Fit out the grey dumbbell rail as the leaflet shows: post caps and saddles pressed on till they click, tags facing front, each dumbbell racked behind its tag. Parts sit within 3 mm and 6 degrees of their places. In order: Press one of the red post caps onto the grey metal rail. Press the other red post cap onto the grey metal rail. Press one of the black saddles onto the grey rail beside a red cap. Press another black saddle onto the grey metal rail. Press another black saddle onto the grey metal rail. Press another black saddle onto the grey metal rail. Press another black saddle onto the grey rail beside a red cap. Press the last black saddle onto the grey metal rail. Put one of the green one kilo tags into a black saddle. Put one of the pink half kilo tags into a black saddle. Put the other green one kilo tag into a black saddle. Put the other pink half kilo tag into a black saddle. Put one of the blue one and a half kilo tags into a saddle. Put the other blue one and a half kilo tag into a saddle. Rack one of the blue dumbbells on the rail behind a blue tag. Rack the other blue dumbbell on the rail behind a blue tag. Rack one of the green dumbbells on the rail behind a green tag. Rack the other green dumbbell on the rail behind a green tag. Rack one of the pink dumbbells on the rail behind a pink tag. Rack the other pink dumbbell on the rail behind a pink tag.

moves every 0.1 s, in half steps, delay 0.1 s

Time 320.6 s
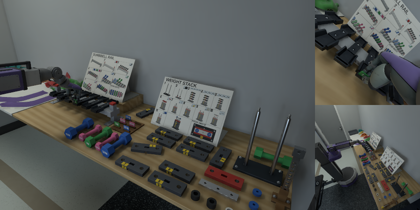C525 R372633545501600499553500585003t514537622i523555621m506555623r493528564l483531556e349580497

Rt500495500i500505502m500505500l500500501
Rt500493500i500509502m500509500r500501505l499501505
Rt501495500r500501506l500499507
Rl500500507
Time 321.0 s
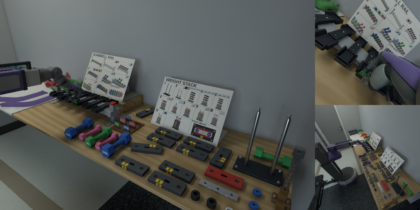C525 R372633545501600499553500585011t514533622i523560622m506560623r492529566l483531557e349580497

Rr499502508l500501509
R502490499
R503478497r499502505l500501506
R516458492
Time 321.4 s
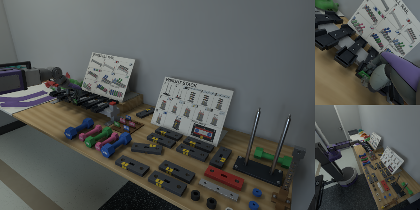C525 R372632545501600499553500585018t515531622i523564623m506564623r491531576l482531567e349580497

R533446486r500500501l500501502
R559450478
R583464469
R608478458
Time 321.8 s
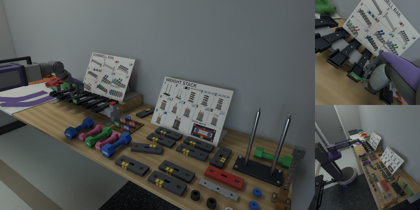C525 R378623542501600499553500585018t515531622i523564623m506564623r491532578l482532570e354572495

R621492455
R630498451
R633500451500500500500
R632498449
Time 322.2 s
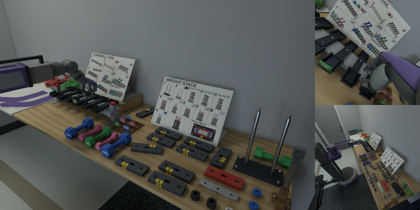C525 R402621534500600499553500585018t515531622i523564623m506564623r491531579l482532570e374570489

R630498451
R632500449
R632502449
R630514451
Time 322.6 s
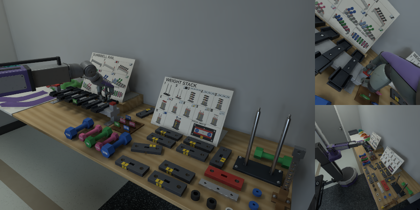C525 R429621524499600500553501585018t515531622i523564623m506564623r491531579l482532570e398570482

R627530453502502499500
R618556455
R602574461
R575582472
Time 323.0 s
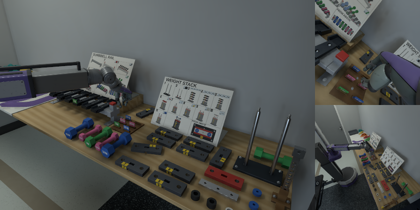C525 R455627514499600500553500585018t515531622i523564623m506564623r491531579l482532570e422576476

R552576481
R525556490
R508536494
R500514497
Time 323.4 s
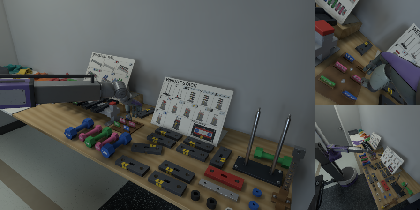C525 R467642510499600500553500585018t515531622i523564623m506564623r491531579l482532570e433589473

R499504498
hold
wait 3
R497498500
hold
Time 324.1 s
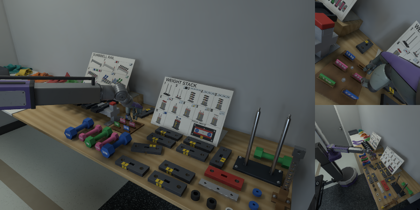C525 R467645510500600500554500584018t515531622i523564623m506564623r491531579l482532570e433591472

R497498500
hold
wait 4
R496504501500498500500
R493512501
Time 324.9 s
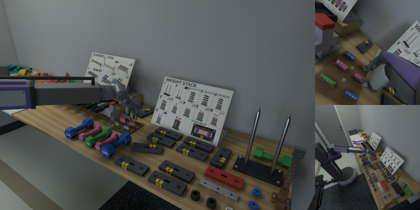C525 R467645510500600500554500584018t515531622i523564623m506564623r491531579l482532570e433591473

R494520499
R497524500
R500522500
R499518498
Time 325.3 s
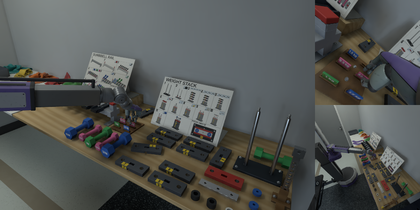C525 R466649510500600500553500585018t515531622i523564623m506564623r491531579l482532570e433594473

hold
R499502498
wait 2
Rt500504500i500495499m501496500
Rt500505500i500494499m501494500
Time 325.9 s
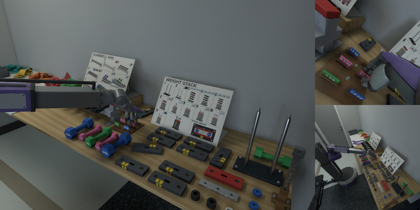C525 R466651510500600500553500585018t515531622i523564623m506564623r491531579l482532570e433597473

Rt500505500m500494500
Rt500504500m500494500
Rt500504500i500497499m500494499
Rt500504500i500496499m500494500
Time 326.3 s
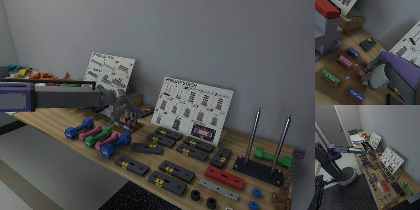C525 R466651510500600500553500585007t515536622i523558622m506558623r491531579l482532570e433597473

Rt500504500m500495500
Rt500500499i500502501m500499500
Rt500500499i500501500m500500499
Ri500497499
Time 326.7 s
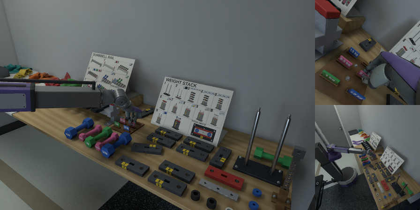C525 R466651510500600500553500585002t515538623i524556621m507554624r491531579l482532570e433597473

Ri500497499
Ri500503501
hold
hold
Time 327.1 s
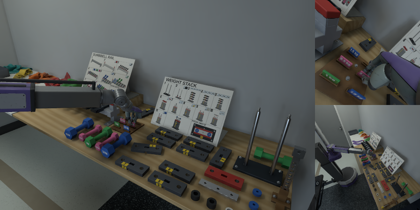C525 R466651510500600500553500585003t515537622i524555621m507554623r491531579l482532570e433597473

Ri500498500
Ri500496499
Ri500496499
Ri500496499
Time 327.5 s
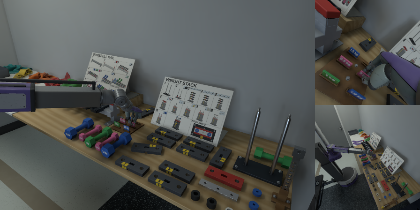C525 R466651510500600500553500585003t515537622i524556621m507554623r491531579l482532570e433597473

Rt500503499i500499500m500498499
Rt501507497i499498499m499496498r500499497l501500499
Rt501512496i499497499m499494497r500499496l501499496
Rt501512496i499496499l502499496
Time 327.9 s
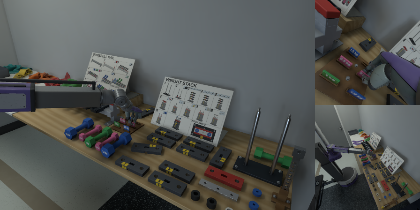C525 R466651510500600500553500585001t515538621i523554621m506554623r491531578l482532569e433597473

Rr500499496l502499496
Rt501510496i499495498m500494497r500499496l502500496
Rr500499496l501499496
Rr500499496l501499496
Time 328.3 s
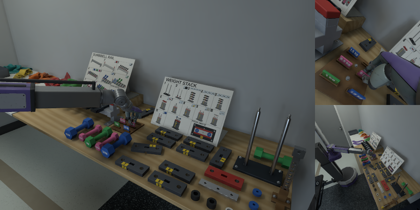C525 R466651510500600500553500585000t515539621i523554621m506553623r491530573l484531564e433597473

Rr500499496l500499496
hold
R497492500i499496499r500499496l500500498
R497488500r500500496l500501498
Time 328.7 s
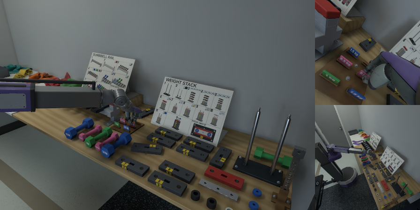C525 R466651510500600500553500585000t515539621i523554621m507553622r491529569l483530559e433597473

R499482498
R500478500r500500496
R499476498
R497474500
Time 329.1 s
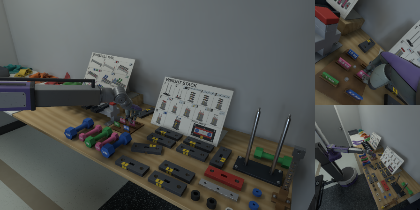C525 R466648510500600500553500585000t515539621i523555621m507553622r492529566l483531557e433594473

R486458501499500498500r500500497
R468440505
R445424509499500498500
R425414515499500496500
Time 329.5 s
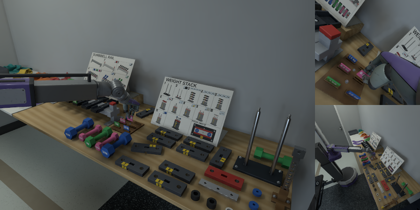C525 R462639511501600499553500585000t515539621i523555621m507553622r492528565l483531556e429587473

R400422517
R383436521496502495500
R374458523496502495500
R372476524496500495500
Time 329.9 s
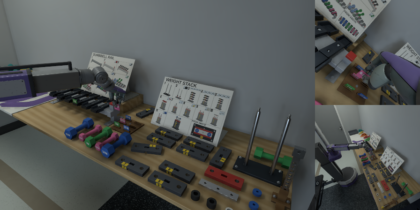C525 R441624515504600498554500584000t515539621i523555621m507553622r492528565l483531556e410574476

R377488523497500497500
R381496522497500497500
R399510518497500497500
R419520514497500497500
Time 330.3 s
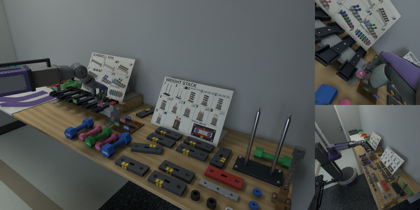C525 R417622520508600496554499584000t515539621i523555621m507553622r492528565l483531556e385572479

R445522511
R467518507
R486512501
hold
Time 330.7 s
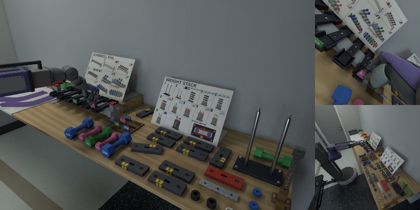C525 R407626522509599495554499584000t515539621i523555621m507553622r492528565l483531556e373575480

hold
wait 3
R502500499
hold
hold
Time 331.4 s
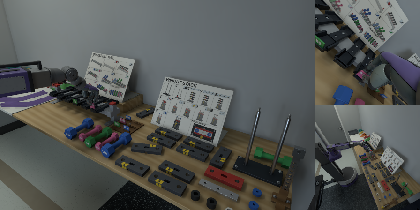C525 R406627522509599495554500584000t515539621i523555621m507553622r492528565l483531556e373576480

R500498497
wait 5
R502500499503492500500t500509497m499495498
R503502497506484498500
R503502495
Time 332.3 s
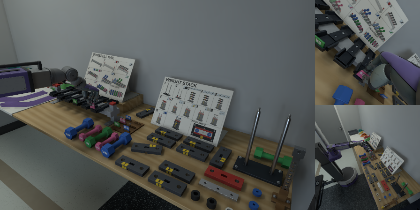C525 R407627522509600495552499585000t515539621i523555621m507553622r492528565l483531556e374576480

R502502496503496500500
R502504499
R503506500
R503504500
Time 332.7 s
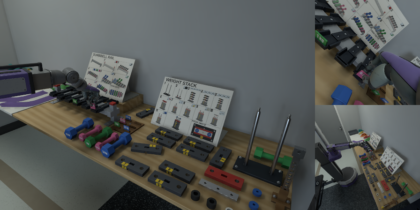C525 R407628521509600498548497588000t515539622i523554621m506553623r492528565l483531556e375577478

R503504500
R504504502
R503504500
R498504501501500502500
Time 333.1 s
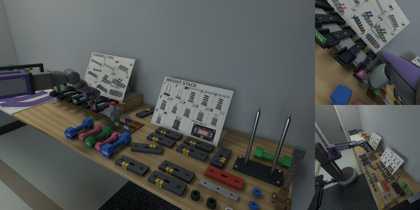C525 R408629522509600498548497588000t515539622i523554621m506553623r492528565l483531556e376578479

R494502499503500503500
R497506497505500506500
R502508496508500509500
R506512495507500512500
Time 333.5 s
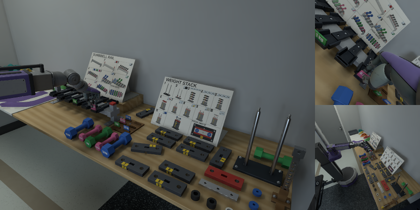C525 R407630522507600500548497588000t515539622i523554621m506553623r492528565l483531556e376579478

R506510495506500511500
hold
R500502497
hold
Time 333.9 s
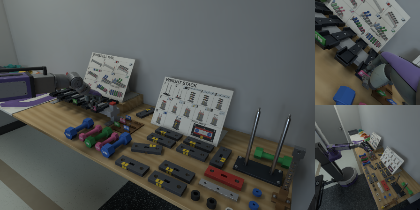C525 R408632521501600504548496588000t515539622i523554621m506553623r492528565l483531556e379581476

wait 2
Rt500505498i500497499m500497499r500500499
R502502499t499500500i500501500m500499500r500500499l500500499
Rt500499500m500501500r499500500l500500499
Rt500499500r499500500l500500501
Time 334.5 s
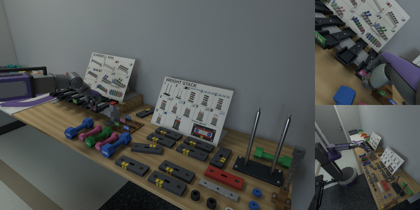C525 R408632521501600504548496588001t515539622i524555621m507554623r492528565l483531556e379581476

R499500498t500499500i500501501m500501500r500501500l500500501
Rt500499500m500502500r501500500
Rt500495500i500505501m500505500l500500501
Rt500494500i500507501m500509500r500500505l500499505
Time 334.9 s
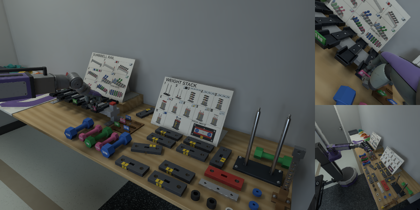C525 R408633521501600504548496588004t515537622i524557622m507555623r492529565l483531556e379581476

Rr500500506l500500509
Rr499502509l500501510
R500492500l500501506
R500484500i500501500r499502505l500501504
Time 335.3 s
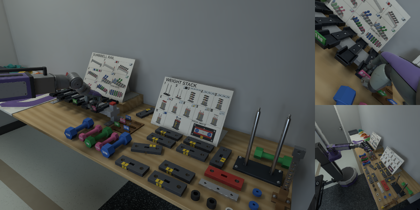C525 R408633521501600504548496588017t514531622i524563623m507564623r492529572l482531564e379581476

R505474496r500501503
R511466494l500501502
R527468489l500501502
R546480483498502501500r500500501l500501503
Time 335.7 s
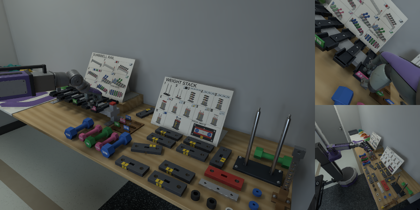C525 R409628521501600504548496588018t514531622i524564623m507564623r491531577l482532568e380578476

R569496474497504500500l500500502
R589514466497506500500
R601536462497506500500l500500501
R601554462497506500500
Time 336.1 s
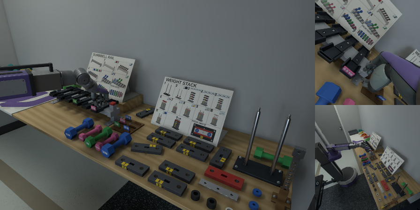C525 R422627516500600503550498586018t514531622i524564623m507564623r491531578l482532570e391577473

R587564468497504500500
R568564473497504500500
R545552482
R525534490499502498500
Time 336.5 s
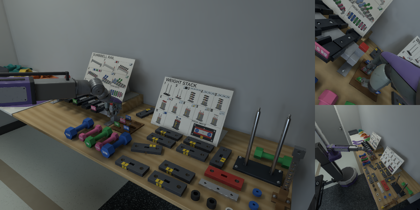C525 R440640510499600501553500585018t514531622i524564623m507564623r491531578l482532570e408586470

R511516494
hold
hold
hold
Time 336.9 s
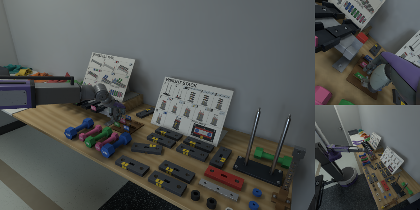C525 R444644508500600500554500584018t514531622i524564623m507564623r491531578l482532570e411591469

hold
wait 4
R500506503t501503500i500495499m500496500
R501514507500498500500t501505500i500494499m500494500
R502522506
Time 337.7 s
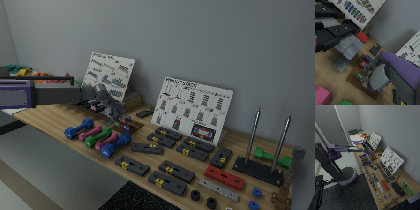C525 R444645509500600500554500584015t515532622i524562623m507562623r491531578l482532570e411591470

R501524502t500504500m500494499
R499522498t500504500i500496499m500494500
R499516498t500504500i500496499m500495500
R499510498t500504500i500496499m500495500
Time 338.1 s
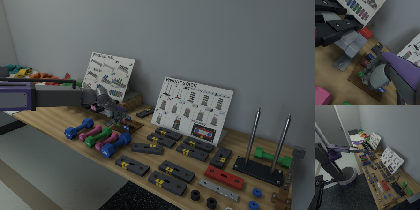C525 R444650509500600500553500585004t515537622i524557622m507555623r491531578l482532570e411595471

Rt500499500i500496499m500499500
Rt500504499i500499500m499498499r500500499
Rt501509496i499499499m499496497r500499497l501500498
Rt501514494i499498499m499494496r500499496l501499496
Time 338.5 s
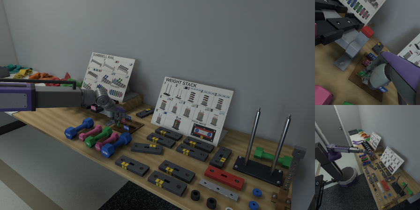C525 R444651509500600500553500585001t515537622i524554621m506554623r491531578l482532570e411596470

Ri499496499r500499496l502499496
Rt501510496m500493497r500499496l502499496
Rr500499496l501500496
Rr500499496l501499496
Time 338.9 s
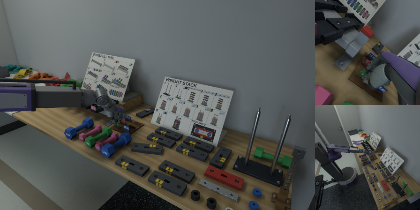C525 R444651509500600500553500585000t515539621i524555621m507554623r492530574l483531565e411596470

R500494500r500499496l501499496
R500490500t501511496r500499496l501500496
R499486498
R499480498r500499496l500500498
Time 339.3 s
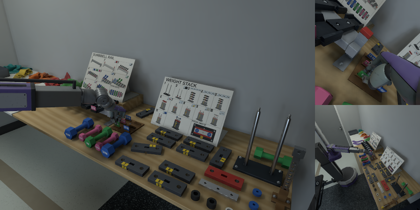C525 R444650509500600500553500585000t515539622i524554621m507553623r492528570l484531560e411596471

R499476498r500500496l500500498
R499474498
R494464502
R485446507499500498500r500500497
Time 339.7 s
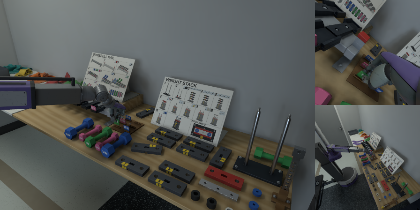C525 R444645509500600500553500585000t515539622i524554621m507553623r492528566l484531557e411592470

R466424515
R443410525
R421408539499500498500
R401414550
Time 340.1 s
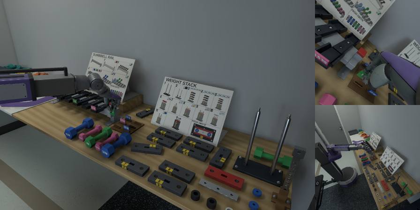C525 R436630513501600500553500585000t515539622i524554621m507553623r492528565l484531556e405580473

R386434557497498497500
R379456560
R376476560497500497500
R377490559
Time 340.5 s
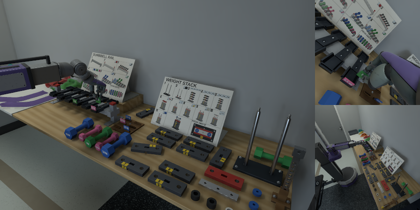C525 R412618525503600498553500585000t515539622i524554621m507553623r492528565l484531556e384569482

R376498560499500498500
R377500561499498498500
R376498563499498496500
R379498560
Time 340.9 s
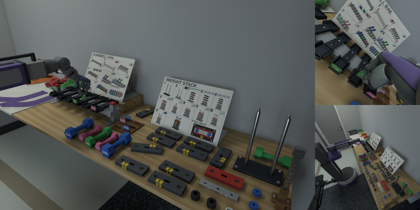C525 R387618538506600496553500585000t515539622i524554621m507553623r492528565l484531556e362568492

R382502558499500498500
R385506555499500498500
R398518549
R418534539499498498500
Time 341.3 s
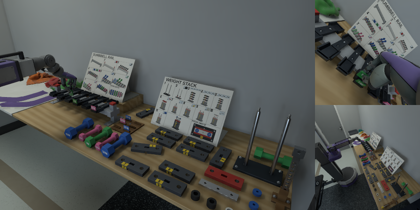C525 R363619550509600495553500585000t515539622i524554621m507553623r492528565l484531556e341568502

R445540527
R469534515
R485520507
hold
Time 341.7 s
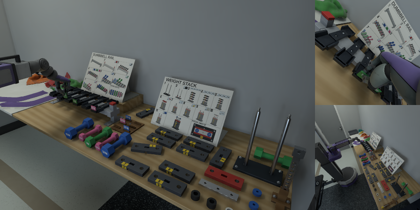C525 R353626555509599494552500585000t515539622i524554621m507553623r492528565l484531556e330574508

hold
R502498496
hold
hold
